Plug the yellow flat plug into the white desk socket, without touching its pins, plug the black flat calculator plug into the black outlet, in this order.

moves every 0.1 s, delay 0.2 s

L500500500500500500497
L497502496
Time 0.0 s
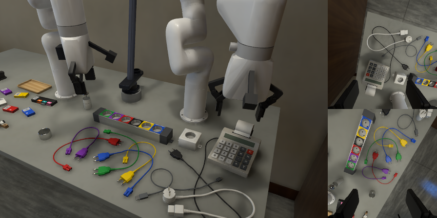C533 R438584414504600499498499400089e382510507 L546584376496600497402497520089e523510481

L491505489500500500491
L481511480
L471517473500500500488
L460523471498499500500
L452527473494497501487
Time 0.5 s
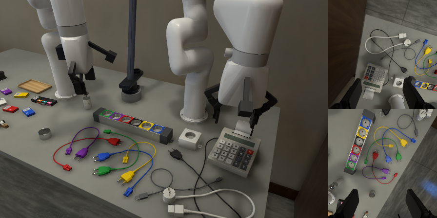C533 R438584414504600499498499400089e382510507 L541587371496600498402497520079e525509478

L446529479486494502500
L444531486479492503487
L445530494474491503500
L445531501471493503488
L448530508471499503500
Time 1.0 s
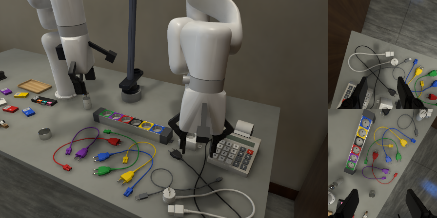C533 R438584414504600499498499400089e382510507 L517601360494597478401497512057e526509473

L452529513472507503491
L457526515474514503500
L461525518476518503500
L465523519478520505500
L468522521479521506500
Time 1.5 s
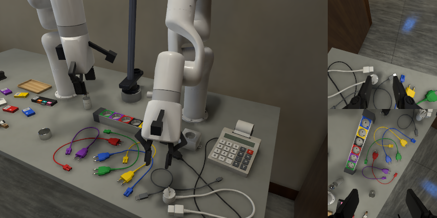C533 R438584414504600499498499400089e382510507 L493614364485579440402498521044e523509474

L470523523482522507500
L470527529485524507500
L475530533490522506500
L482531535494519504500
L491526530497513502500
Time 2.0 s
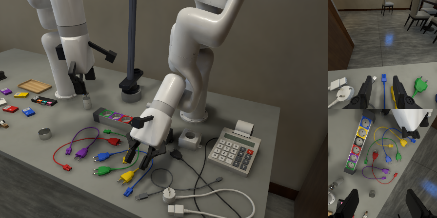C533 R438584414504600499498499400089e382510507 L477626376454557432417500555044e529517438

L500519522
L503511512
L503507506500500500500
hold
hold
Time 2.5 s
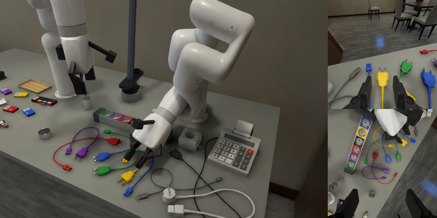C533 R438584414504600499498499400089e382510507 L474636387444554437426500567044e531533416

L501500500
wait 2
L498504498
L497509496
L496514494
L497515494
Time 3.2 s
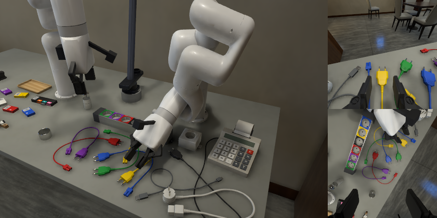C533 R438584414504600499498499400089e382510507 L475637387444554437426500567044e531535415

L497514496
L499512499e502515490
L500509500
L500505499
L500502499
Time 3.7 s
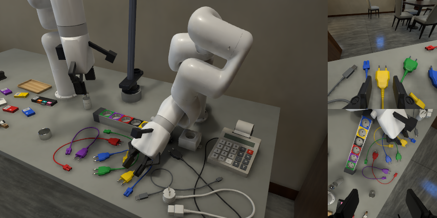C533 R438584414504600499498499400089e382510507 L473643386444554437426500567044e530543409

L500502500
hold
hold
hold
L500500501500500500460
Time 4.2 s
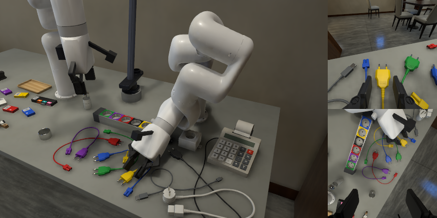C533 R438584414504600499498499400089e382510507 L473645385444554437426500567044e530545408

L500500501500500500460
L500500501500500500460
L500500500500500500460
hold
hold
hold
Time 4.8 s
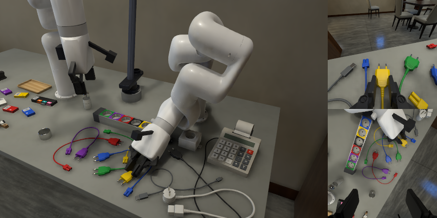C533 R438584414504600499498499400089e382510507 L473645385444554437426500567024e530545408

hold
L500496500
L500490500
L500483500
L500477499
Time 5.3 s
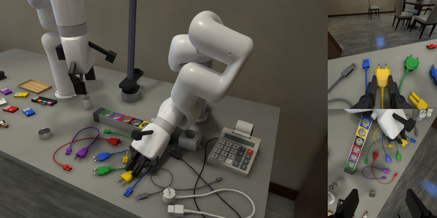C533 R438584414504600499498499400089e382510507 L473644385444554437426500567023e530545408

L500476499
L500480500
L500488501
hold
hold
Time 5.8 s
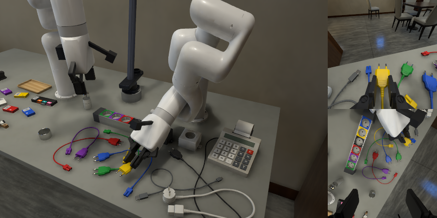C533 R438584414504600499498499400089e382510507 L473634385444554437426500567023e531532417

hold
L500500500
hold
Le495497503
Le483494507
Le472492511
Le468492513
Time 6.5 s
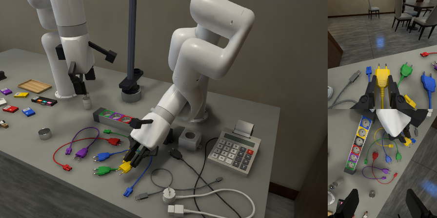C533 R438584414504600499498499400089e382510507 L473634385444554437426500567023e531531419

Le469494513
Le471495514
L500497497502499498500e481488520
L501493494504498496500e492478531
L503492494509496493500e505466549
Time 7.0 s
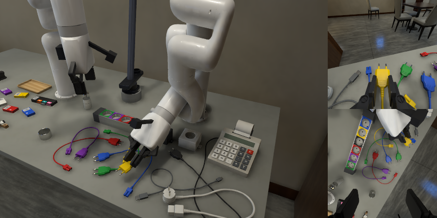C533 R438584414504600499498499400089e382510507 L473634385443554437426500567023e518528424

L507494497514493489500e519460564
L509494501518491486500
L511494505521491484500
L513493507523492483500
L516493508524492483500
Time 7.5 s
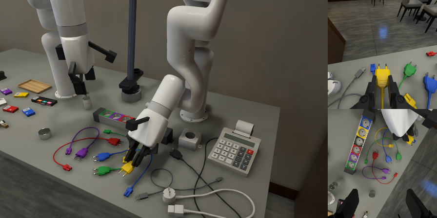C533 R438584414504600499498499400089e382510507 L475631383456570443420499561023e521514447

L520493509524492484500
L520494511525493485500
L519494514526496485500
L521493514527497485500
L522493516527499485500
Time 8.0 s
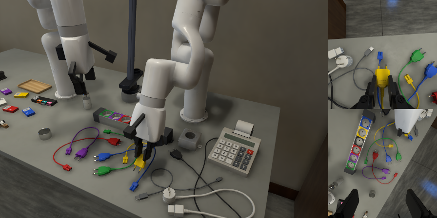C533 R438584414504600499498499400089e382510507 L483628387484594471413500549023e535509471

L523494517527500485500
L523494517526502485500
L525495517526503485500
L527495518526503485500
L530495520526503485500
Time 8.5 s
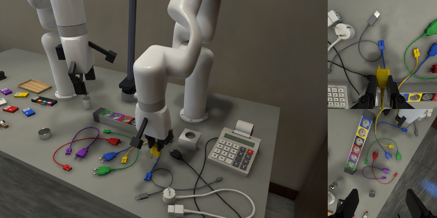C533 R438584414504600499498499400089e382510507 L493624395508599513412501548023e533509467

L537495527521501488500
L546496535513497493500
L546499539506494497500
L539502537502494499500e532497529
L527506531
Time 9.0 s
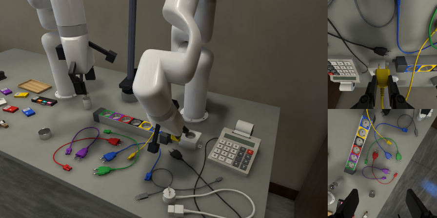C533 R439584414504600499498499400089e382510507 L510621407526585546413500549023e528509461

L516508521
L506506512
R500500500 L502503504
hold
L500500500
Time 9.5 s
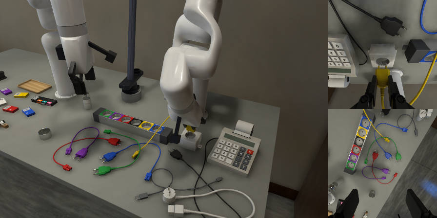C533 R438584414504600499498499400089e382510507 L522624420524584549410500544023e539509471

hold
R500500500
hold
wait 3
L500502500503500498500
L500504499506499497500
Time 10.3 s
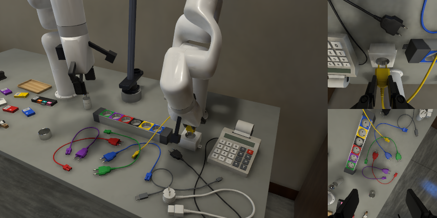C533 R438584414504600499498499400089e382510507 L522624421525584549411500545023e539509471

L499507499509499495500
L499507499509499495500
L499507500509500495500
L500505500507500497500
L500503499
